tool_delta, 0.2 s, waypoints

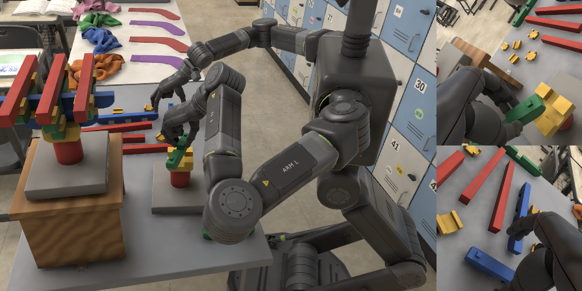R -135 701 1154, 0 100 1, -100 0 -10, 87, tips 15 -4 124, 24 98 126, 6 97 125, -10 40 66, -22 39 60. L -65 571 776, -1 100 -2, 97 1 -25, 15, tips 15 -31 124, 24 -61 126, 6 -61 125, -10 -42 56, -22 -42 51. Base. Camera 1571, 3 60 80, 100 -5 0

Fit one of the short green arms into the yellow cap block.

R500500500500500500499t500500500i500500500m500500500r500500500l500500500 L538485491498499479485t502486496i499508498m500507498r500500500l501501501 B500500500
